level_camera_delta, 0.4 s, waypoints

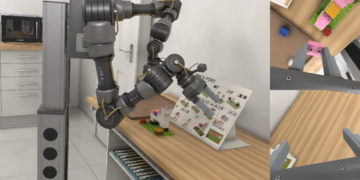R 308 314 1124, 76 63 -17, -36 19 -91, 110. L 113 377 1621, -1 100 0, -62 0 -79, 30. Base. Camera 566, 2 24 97, 100 -7 0

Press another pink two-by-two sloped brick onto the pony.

R500501498500500500500 L555497400500542500470 B500500500
